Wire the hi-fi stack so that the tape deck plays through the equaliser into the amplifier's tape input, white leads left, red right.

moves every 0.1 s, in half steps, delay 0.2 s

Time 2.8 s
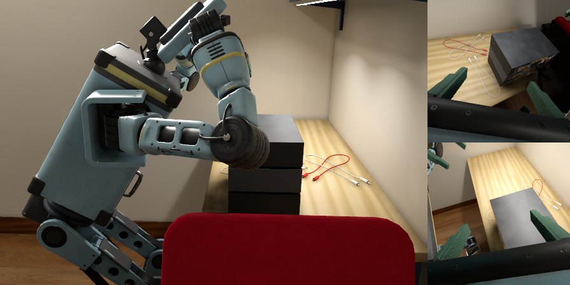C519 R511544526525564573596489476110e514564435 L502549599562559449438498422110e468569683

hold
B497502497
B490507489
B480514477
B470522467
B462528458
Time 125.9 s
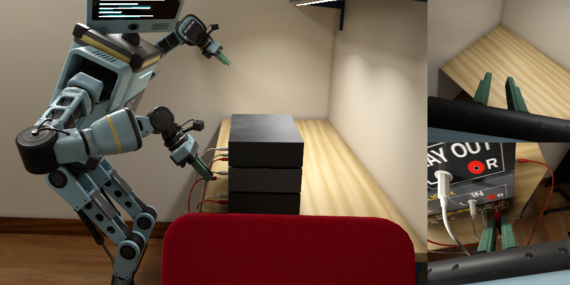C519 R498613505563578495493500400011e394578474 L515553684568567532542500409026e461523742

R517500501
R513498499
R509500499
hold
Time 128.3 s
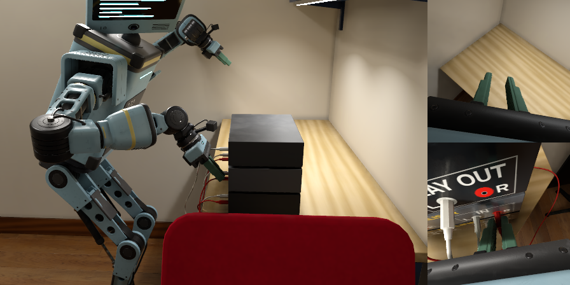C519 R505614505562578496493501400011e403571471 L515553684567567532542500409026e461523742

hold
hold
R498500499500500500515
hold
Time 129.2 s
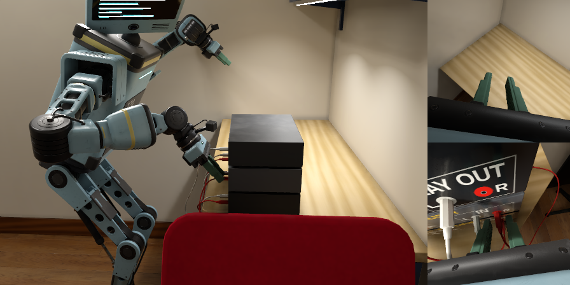C519 R505614505563578496493501400026e403571471 L515553684568567532542500409026e461523742

R478478501e480502502
R468470499500498500503e465536511
R462464488501492498500e449562522
R459460474499486497503
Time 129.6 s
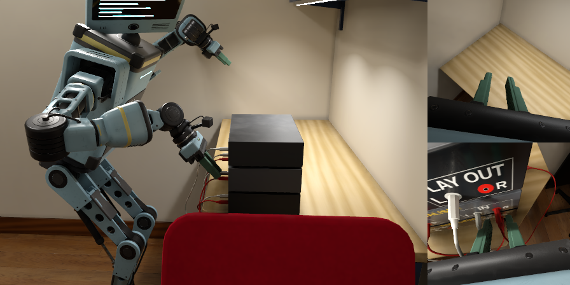C519 R502610505563578496493500400026e400570471 L515553684568567532542500409026e461523742

R457460458498480495500
R459460443499472493503
R462462436501468494500
R466464437501466492500
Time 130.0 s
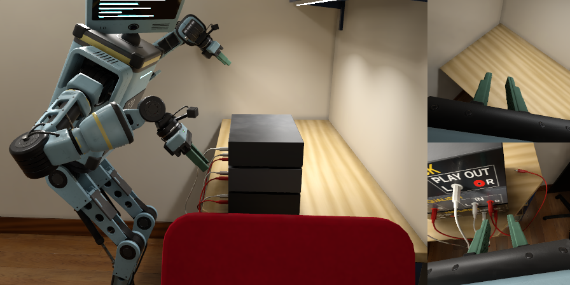C519 R493602499565576503506500400035e388583477 L515553684568567532542500409026e461523742

R473468441501464492500
R480472446501464494500
R489474450501464494500
R494476454502464494500
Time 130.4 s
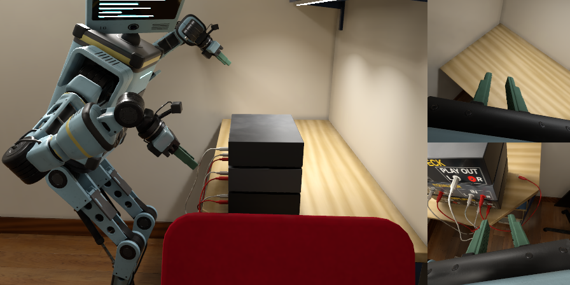C519 R486594485566572522531500405035e381589481 L515553684568567532542500409026e461523742

R495480456502466496500
R494482463501472498500
R497488472501480498500
R498492484501486498500
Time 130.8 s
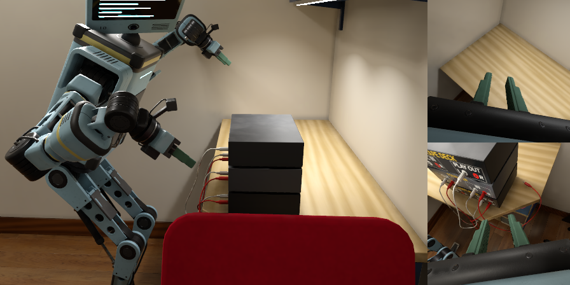C519 R484590476562569538552500415035e385586478 L515553684568567532542500409026e461523742

R499496493
hold
hold
hold
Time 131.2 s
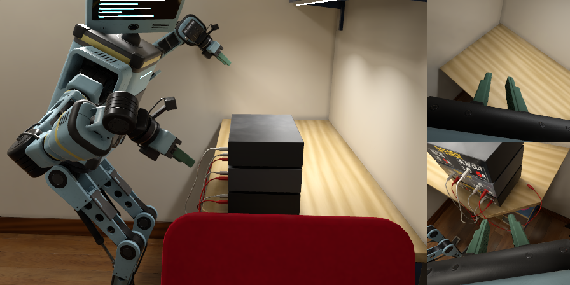C519 R483588472558568545561500421035e388582476 L515553684568567532542500409026e461523742

hold
R502502501
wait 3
B501500503
B505499514
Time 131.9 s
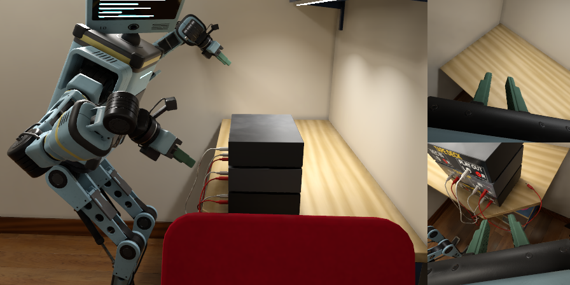C519 R484588472558568545561500421035e388582476 L515553684568567532542500409026e461523742

B510499527
B512498531
R504502500 B508499521
hold
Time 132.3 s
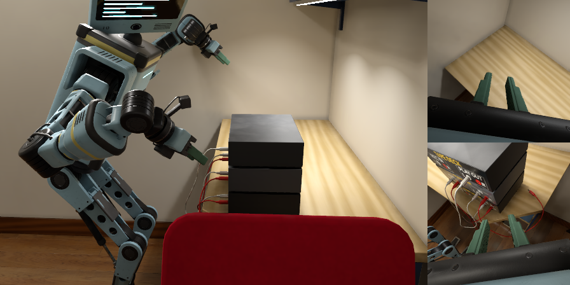C519 R491588476556568547564499423035e395582476 L514553688566566534546500411026e458523744

hold
hold
hold
hold
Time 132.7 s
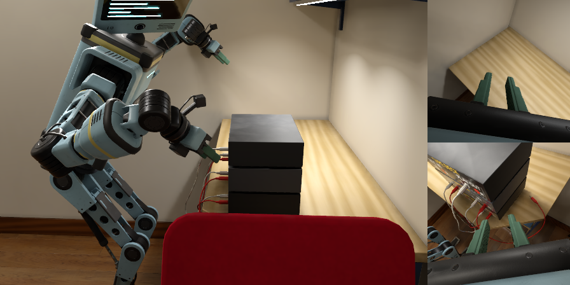C519 R498588479554568549567500426035e403582475 L513553692565567537549500413026e455523746

hold
hold
R508506497
R519518494
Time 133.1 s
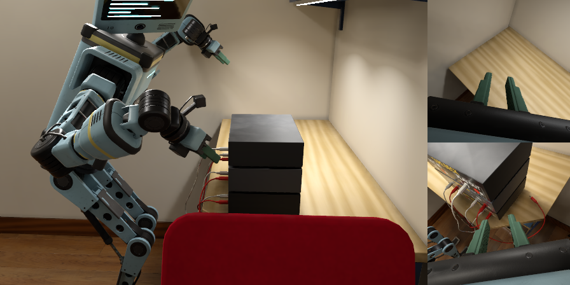C519 R499588479554568549567500426035e403582475 L514553692565567537549500413026e455523746

R536532492499498502500
R554544488498498504500
R571554485
R575558485497498501500e551432479
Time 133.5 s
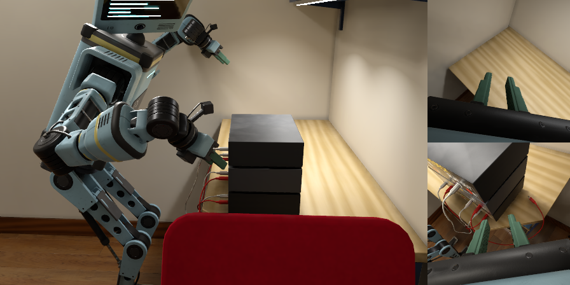C519 R504593478553569549568500427035e405580475 L513553692565567537549500413026e455523746

R560546489497498501500e546418481
R542528493497500501500e536418487
R531520496e538412493
R530520495e549394501
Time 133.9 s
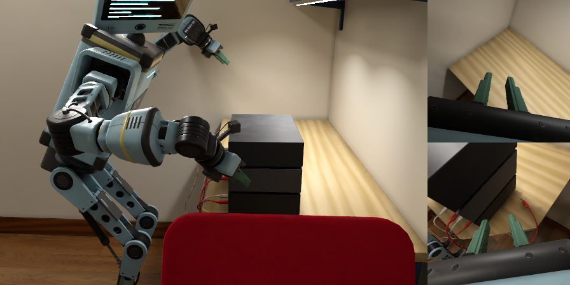C519 R517603475551570549569500428035e415566470 L514553692565567537549500413026e455523746

R531520492497502501500e562404507
R539524491496502503500e570432516
R548528494498500504500e585458524
R555528495498500504500e591474529
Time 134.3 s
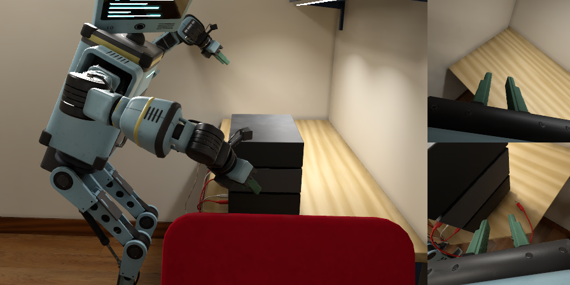C519 R524608474551572548569500427035e425546470 L513553692565567537549500413026e455523746

R556532496496500503500e595488534
R565540493493500505500
R569548493492500507500
R558554501495500506500
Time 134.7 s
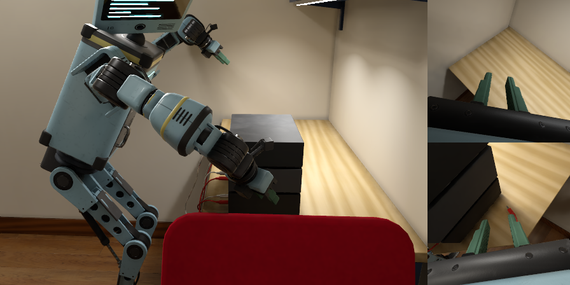C519 R534614472549574547569500428035e445539476 L514553692565567537549500413026e455523746

R538554504495502504500
R519548507
R506540510
R502530510
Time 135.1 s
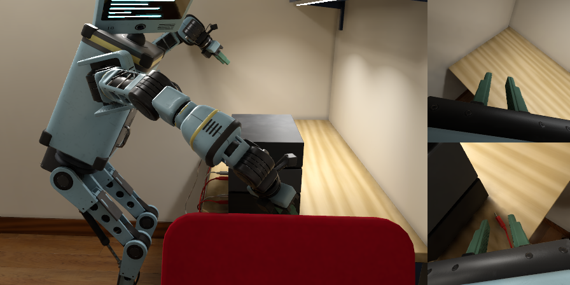C519 R547626472545578543569500428035e463548485 L514553692565567537549500413026e455523746

R502518505500500500500
R501508503
hold
hold
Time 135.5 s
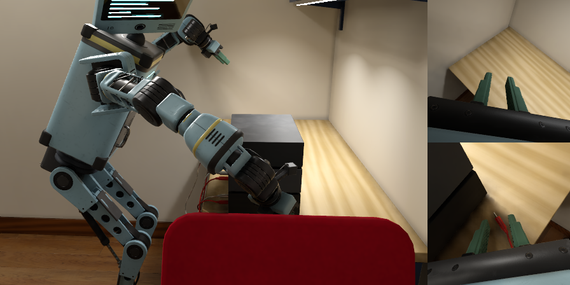C519 R548632474545578543569500428035e465553487 L514553692565567537549500413026e455523746

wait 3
R498498499
hold
R498500499
hold
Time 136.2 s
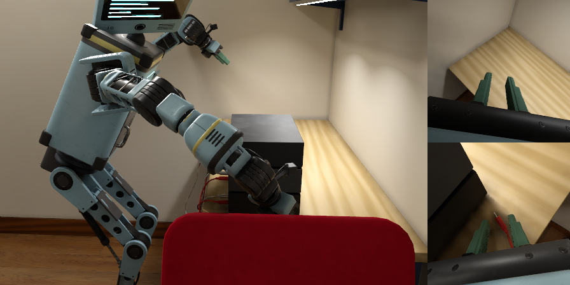C519 R547632474545578543569500428035e465552486 L514553692565567537549500413026e455523746

hold
R500500500
R503502499
R505506498
R506508497
R504510497
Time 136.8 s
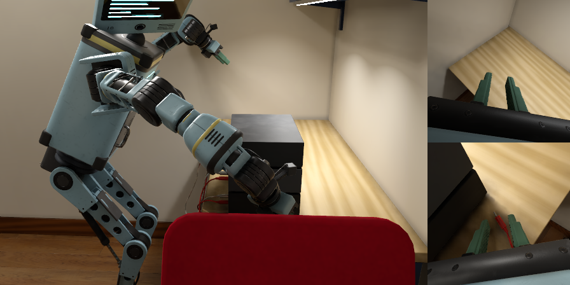C519 R547632474545578543569500427035e465553487 L513553692565567537549500413026e455523746

R503510499
R500512500
R500512500
R500512500
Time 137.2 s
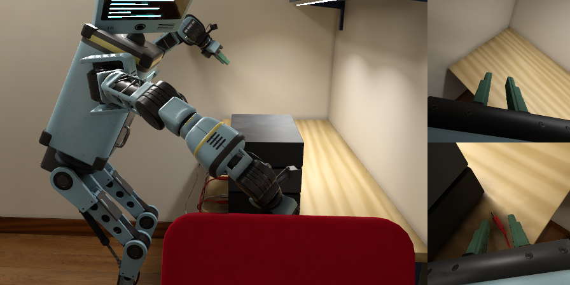C519 R548634473545578543569500428035e466556488 L513553692565567537549500413026e455523746

R500512500
R500510500
R500510500
R500512500
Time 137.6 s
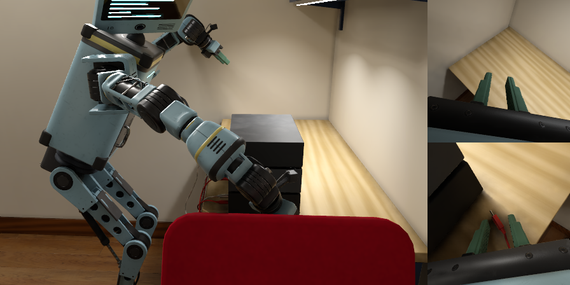C519 R548637473545578543569500428035e467558488 L513553692565567537549500413026e455523746

R500512500
R500500500
hold
hold
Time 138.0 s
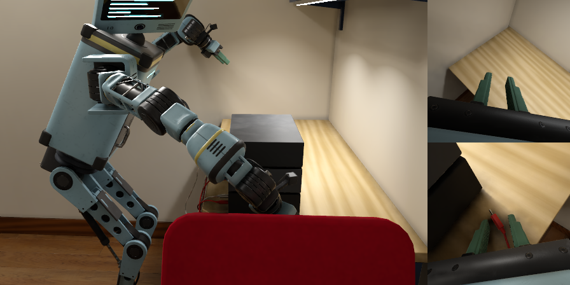C519 R548638473545578543569500428035e467560489 L513553692565567537549500413026e455523746

hold
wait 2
R500500500500500500465
hold
hold
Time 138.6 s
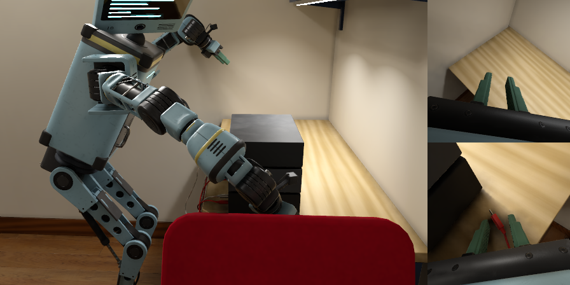C519 R548638474545578543569500428035e467559489 L513553692565567537549500413026e455523746

hold
hold
hold
hold
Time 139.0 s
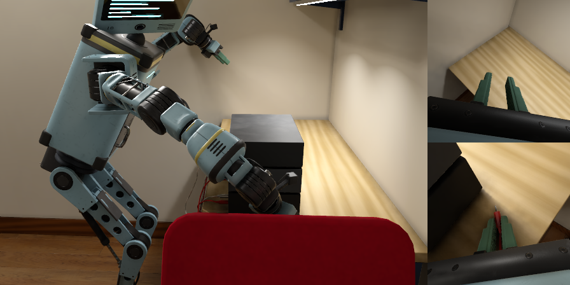C519 R548638473545578543569500428011e467559489 L513553692565567537549500413026e455523746

hold
hold
hold
hold
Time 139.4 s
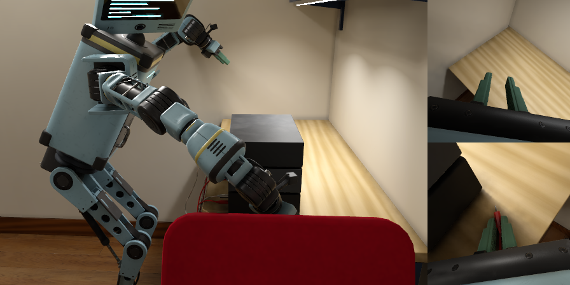C519 R548638473545578543569500428011e467559489 L513553692565567537549500413026e455523746

hold
hold
hold
hold
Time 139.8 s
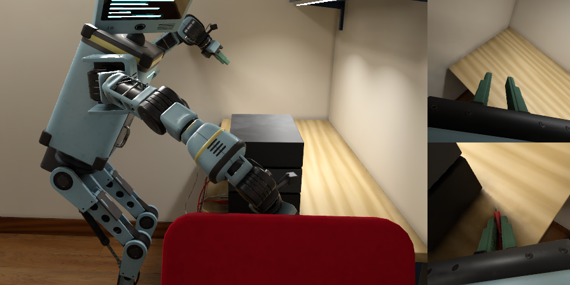C519 R548638474545578543569500428011e467559489 L513553692565567537549500413026e455523746

R499492497
R498480495
R496464491
R490450488501500498500
R473442486505502494500
